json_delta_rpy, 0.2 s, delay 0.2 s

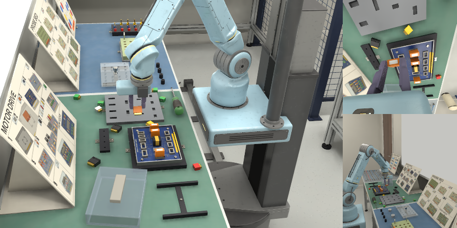R 437 260 115, -1 -11 -99, -100 1 0, 27. Base. Camera 562 1447 852, -16 -83 -54, -99 16 4

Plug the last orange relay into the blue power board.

{"arm": {"position": {"x": -12.0, "y": 33.3, "z": 1.1}, "rotation": {"roll": -12.0, "pitch": 0.0, "yaw": -0.2}, "grip": 0.00}}
